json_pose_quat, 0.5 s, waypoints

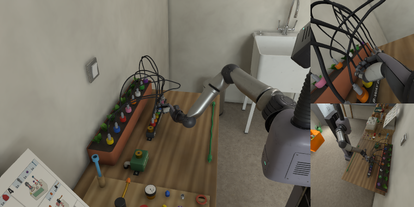R 596 -368 86, 99 8 -11, 8 -100 0, 6, tips 14 30 104, 20 47 105, 4 49 106, -9 36 47. Base. Camera 327 625 808, 22 -80 -56, -97 -23 -5
{"arm": {"position": [0.596, -0.368, 0.086], "rotation": [0.028, -0.745, -0.029, -0.665], "gripper": 0.006, "thumb": [0.014, 0.030, 0.104], "index": [0.020, 0.047, 0.105], "middle": [0.004, 0.049, 0.106], "ring": [-0.009, 0.036, 0.047]}, "base": [0.000, 0.000, 0.000]}

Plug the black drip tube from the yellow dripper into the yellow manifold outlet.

{"arm": {"position": [0.594, -0.369, 0.080], "rotation": [0.012, -0.756, -0.043, -0.653], "gripper": 0.000, "thumb": [0.016, 0.052, 0.095], "index": [0.018, 0.036, 0.101], "middle": [0.004, 0.038, 0.100], "ring": [-0.009, 0.035, 0.047]}}
